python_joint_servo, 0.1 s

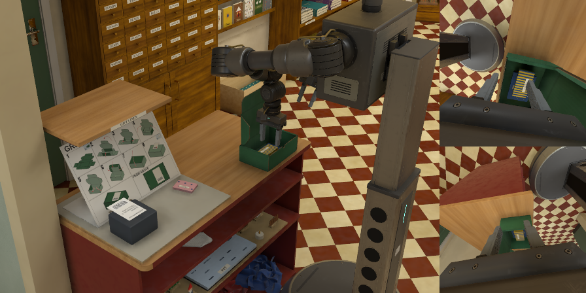R joints 68 59 -102 123 -43 -18 50, 389 -245 162, 13 41 -90, -99 1 -13, 46. L joints 77 5 -115 107 -70 -20 100, 368 63 120, 0 2 -100, 100 -3 0, 60. Torso joints 906. Base. Camera -655 1751 1213, 52 -69 -50, -80 -60 0
right.servo_j([1.179, 1.024, -1.774, 2.144, -0.752, -0.322, 0.865])
right.gripper.move(0.046)
left.servo_j([1.339, 0.084, -2.010, 1.870, -1.213, -0.354, 1.748])
left.gripper.move(0.060)
torso.move(0.906)
base.move(0.000, 0.000, 0.000)

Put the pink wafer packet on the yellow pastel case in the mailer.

right.servo_j([1.179, 1.025, -1.774, 2.144, -0.751, -0.322, 0.863])
left.servo_j([1.350, 0.233, -2.043, 2.023, -1.189, -0.419, 1.751])
